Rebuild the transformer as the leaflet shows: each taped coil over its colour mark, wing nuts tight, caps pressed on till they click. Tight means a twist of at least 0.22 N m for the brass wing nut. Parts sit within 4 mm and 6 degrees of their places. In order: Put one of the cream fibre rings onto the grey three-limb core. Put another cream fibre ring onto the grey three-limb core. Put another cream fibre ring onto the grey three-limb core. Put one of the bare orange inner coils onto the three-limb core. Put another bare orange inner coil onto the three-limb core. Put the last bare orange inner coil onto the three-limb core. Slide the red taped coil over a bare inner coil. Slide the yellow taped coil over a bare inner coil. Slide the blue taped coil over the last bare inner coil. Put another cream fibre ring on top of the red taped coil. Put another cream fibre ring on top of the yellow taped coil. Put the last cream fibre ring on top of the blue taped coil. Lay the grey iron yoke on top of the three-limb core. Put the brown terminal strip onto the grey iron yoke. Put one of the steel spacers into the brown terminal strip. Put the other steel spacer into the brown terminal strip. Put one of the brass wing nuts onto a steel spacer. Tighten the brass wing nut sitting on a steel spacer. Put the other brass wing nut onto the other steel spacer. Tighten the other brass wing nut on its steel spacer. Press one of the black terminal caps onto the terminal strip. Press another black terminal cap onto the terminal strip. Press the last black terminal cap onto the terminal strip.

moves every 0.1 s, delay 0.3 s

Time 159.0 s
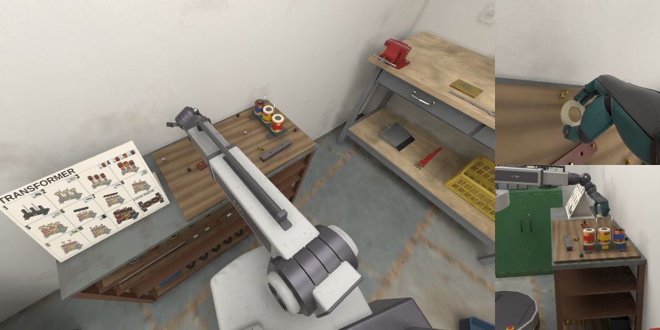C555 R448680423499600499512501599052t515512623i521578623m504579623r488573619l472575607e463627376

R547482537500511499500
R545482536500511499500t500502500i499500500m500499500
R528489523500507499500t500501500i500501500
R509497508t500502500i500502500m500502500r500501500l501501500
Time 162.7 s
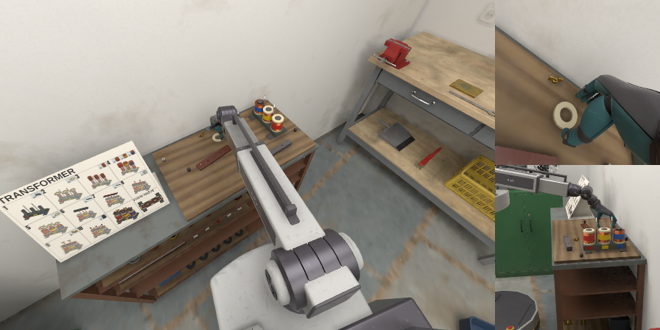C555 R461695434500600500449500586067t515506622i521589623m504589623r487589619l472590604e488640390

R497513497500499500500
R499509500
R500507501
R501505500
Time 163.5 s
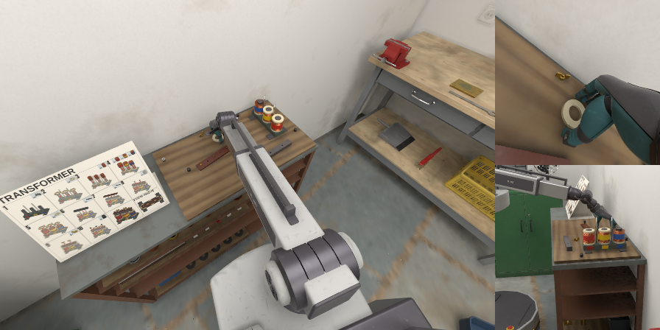C555 R459702432500600500448500585067t515507622i521589623m504589623r487589619l472590604e487645389

Rt500506500i500493500m500493500r500493500l501494502
Rt500509500i500491500m500490500r500490500l501491502
Rt500511500i500495500m500495500r500495500l501491502
Ri500495500m500495500r500495500l500497501
Rt500499500i500499500m500499500r500495500l500499500
Ri500499500l500497501
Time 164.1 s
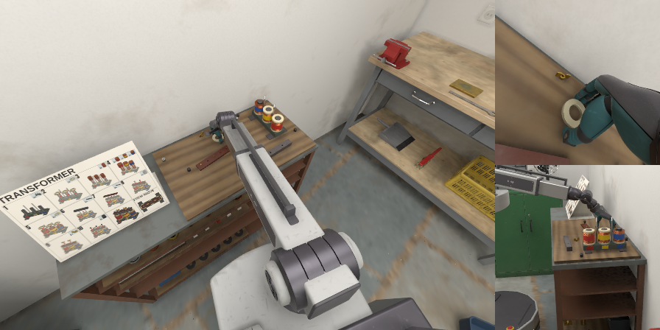C555 R460702432500600500448500585056t515510622i521581623m504581623r487581619l473582606e487645389

hold
Rt500501500i500497500m500498500r500497500l500496501
hold
hold
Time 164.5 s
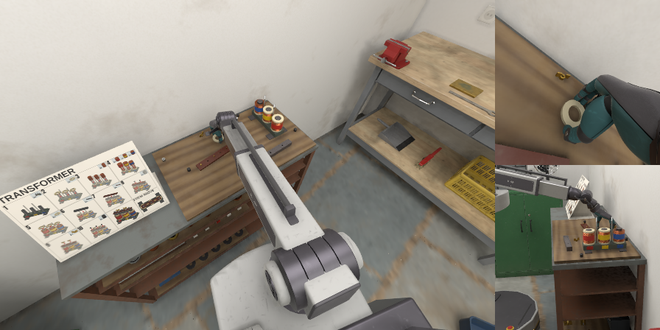C555 R459702433500600500448500585053t515511621i521580623m504580623r487576619l473579607e487645389

hold
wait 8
R501499501
R501495500
R501489499
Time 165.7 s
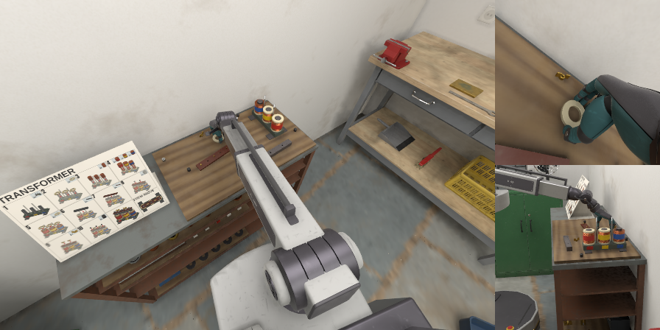C555 R459702433500600500448500585052t515511622i521579623m504580623r488574619l473576608e487645389

R501485497
R503488487
R505494476
R506498471
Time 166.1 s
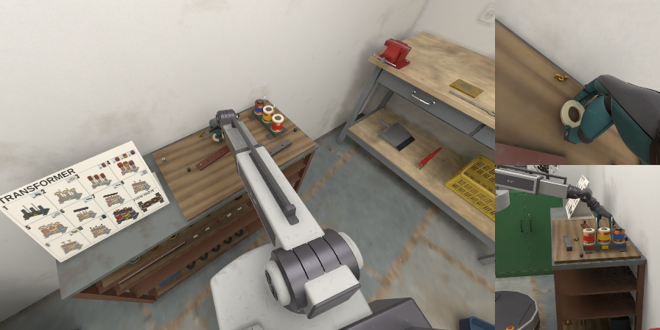C555 R460697432500600500448500585052t515511622i521578623m504579623r488574619l473576608e487642388

R506500469
R506500468
R506501470
R505503475
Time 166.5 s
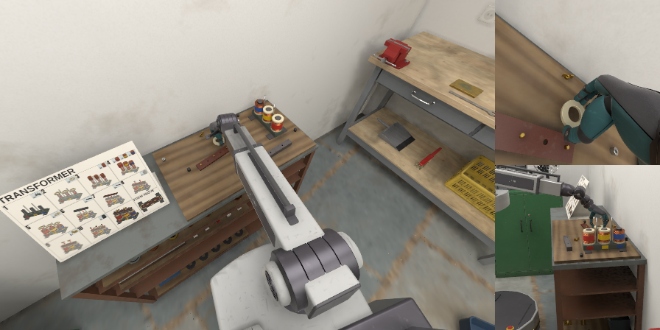C555 R462696419500600500448500585052t515511622i521578623m504579623r488574619l473576608e490640376

R504505482
R503508491
R501509498
R500509500
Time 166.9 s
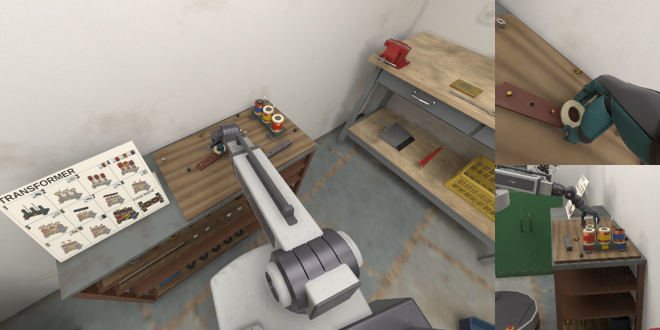C555 R465697408500600500448500585052t515511622i521578623m504579623r488574619l473576608e493641365

R501507501
R501504501
hold
hold
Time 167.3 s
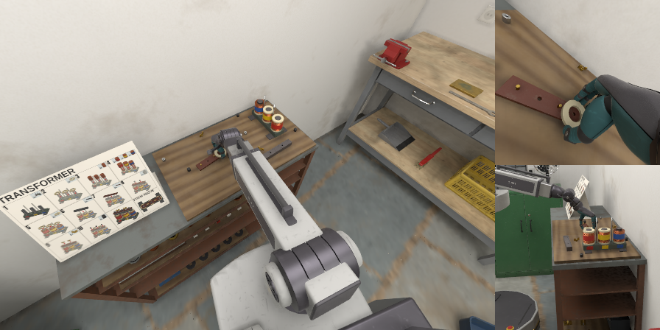C555 R465700407500600500448500585052t515511622i521578623m504579623r488574619l473576608e493643364

Rt500504500
Rt500505500i500498500m500498500
Ri500497500
Rt500506499i500495500m500495499r500498500l500498500
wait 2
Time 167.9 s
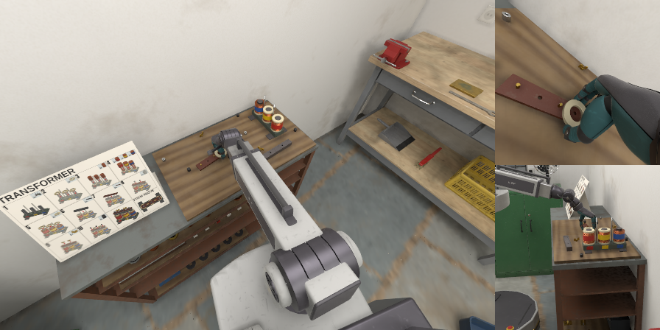C555 R465701407500600500448500585051t515513622i521579623m504580623r488574619l473576608e493644364

hold
R500491501
R501481501500501501500
R502480505500507501500
R504483511500513500500
R508484521500516500500
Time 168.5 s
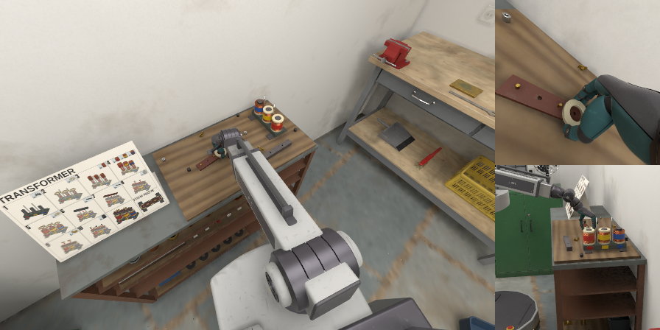C555 R465698407500600500448500585050t516513622i521578623m504579623r487572619l473573608e493640364

R512482530500517500500
R516480538500518500500
R519479544500518500500
R521479545500517499500
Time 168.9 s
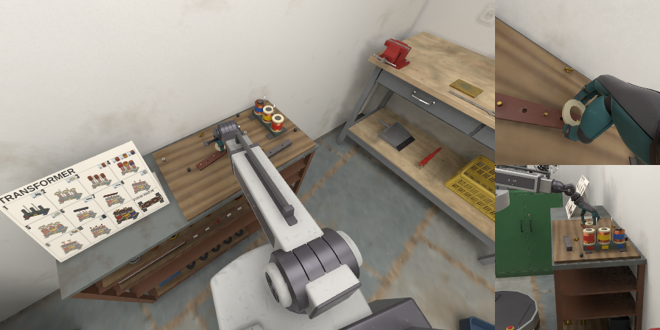C555 R467690414499600500466500594050t516513622i521578623m504579623r487572619l473573608e491634369

R523480545500516499500
R525480545501515500500t498505499
R526480544501515500500
R528480543500516499500
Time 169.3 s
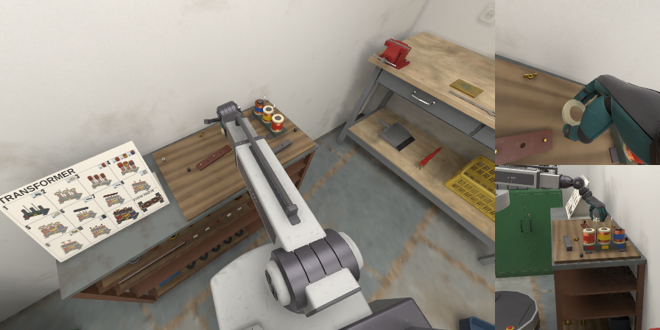C555 R475680432500600499492501600050t516513622i521578623m504579623r487572619l473573608e492626385

R530480542500516499500
R532480540500517499500
R533480538501517500500
R533482535501518500500
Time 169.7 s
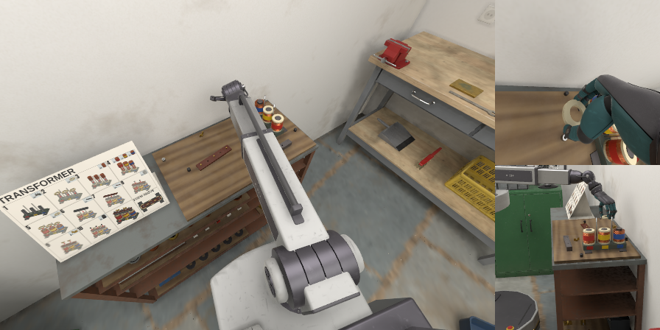C555 R487671452499600499516501599050t515513622i521578623m504579623r487572619l473573608e495619403

R532484531500519499500
R530486526500518499500
R527489521500518499500
R522493515500519500500
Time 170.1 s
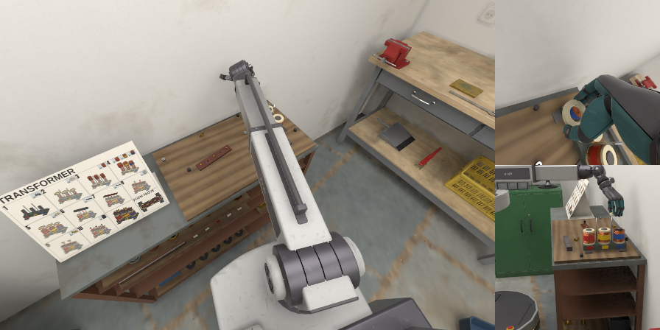C555 R501663468499600500542501591050t515513622i521578623m504579623r487572619l473573608e500612420

R517498510500518500500
R511507505500515499500t500505499
R505516503500512499500
R502525501
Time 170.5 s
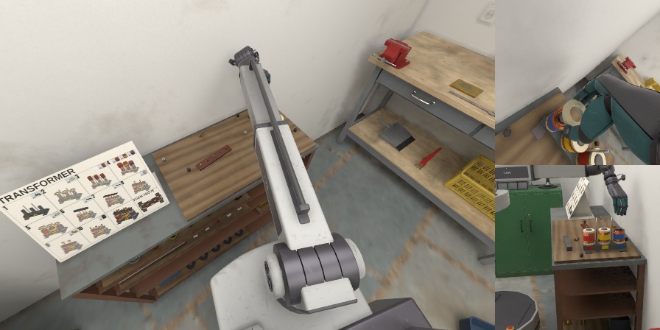C555 R511659476499600500566501575050t515513622i521578623m504579623r487572619l473573608e502609430

R501531501500502500500
R500527501
R500519500
R500509500
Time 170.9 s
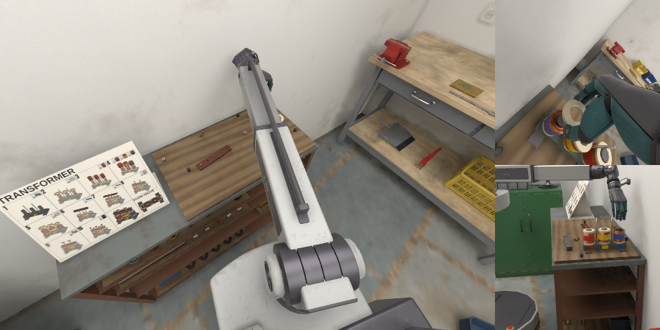C555 R514668477500600500576500565050t515513623i521578623m504579623r487572619l473574608e501618433

R500503500
hold
hold
hold
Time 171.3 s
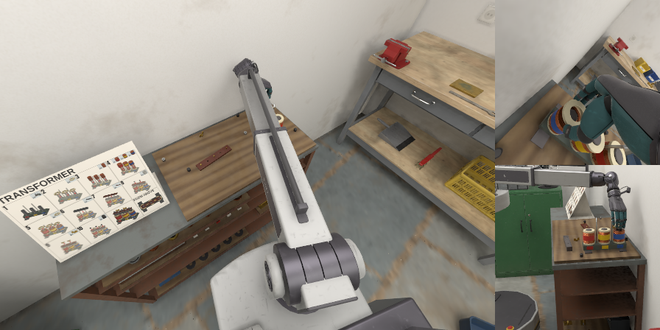C555 R514675477500600500577500564050t515513623i521578623m504579623r487572619l473574608e501623433

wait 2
R500501500
R500503500
R501504500
R501504500
R500504501
R500505501
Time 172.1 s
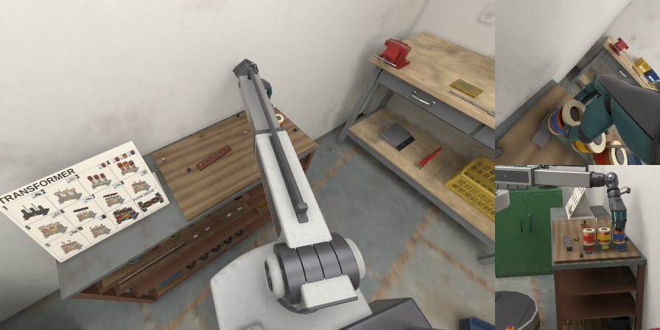C555 R513676477500600500577500564050t515513623i521578623m504579623r487572619l473574608e501624433

R500505500
R500505500
R500505501
R500505500
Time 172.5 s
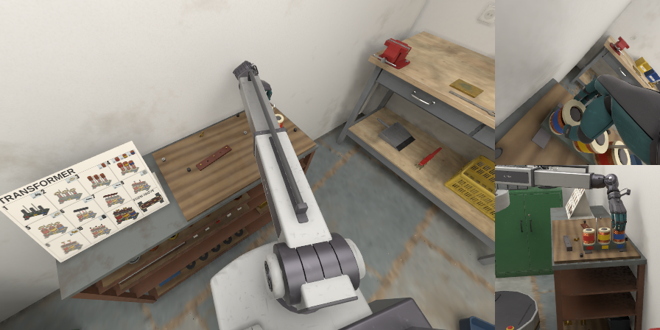C555 R513677477500600500577500564050t515513623i521578623m504579623r487572619l473574608e501625433

R501504500
hold
hold
Rt500504499i499497500m501497500
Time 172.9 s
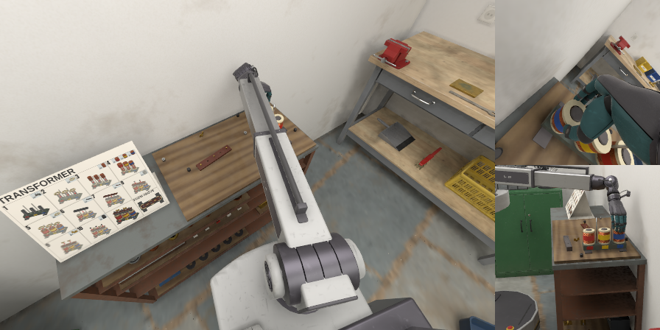C555 R513679477500600500577500564050t515513623i521578623m504579623r487572619l473574608e501627433

R500501501t500501500i500499500m500499500
R500500501t500499500i500501500m500501500r500501500
R500498500l500501500
R500490500t500499500i500501500m500501500r500502500l500502500
R501480500500498500500t500499500i500501500m500501500l500502500
R502471496500491500500t500497500i500503500m500503500r500503500l500503500
R503466491500483500500t500495500i500507500m500506500r500508500l500507499
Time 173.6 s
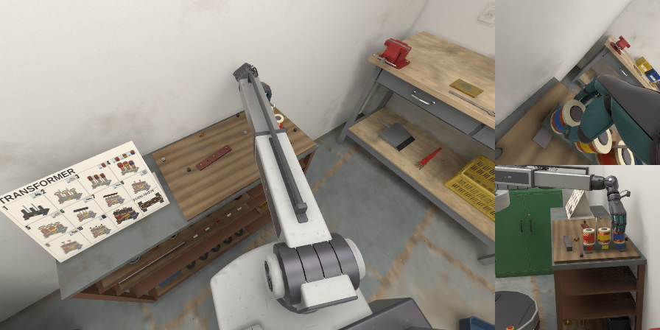C555 R513679477500600500577500564053t515512623i521579623m504580623r487573619l473574608e501625433

R507466480500476500500t500497500m500505500r500511500l500509498
R512470468500473500500t500500499r500510500l500508498
R515477456500472500500l500506498
R518485448500472500500
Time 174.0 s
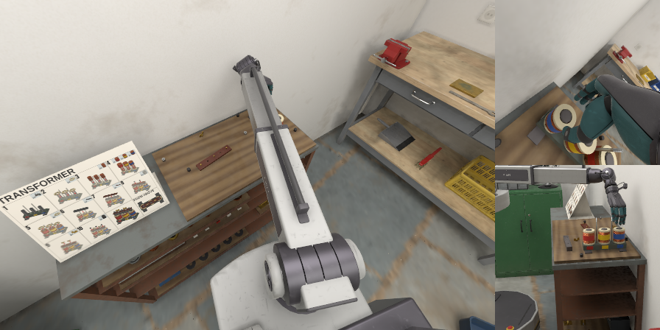C555 R514665474500600500563500578062t515508623i521584623m504585623r487578620l472579607e507613424

R519494444500472500500
R519503443499473500500
R519512443499473500500
R518521445499474501500
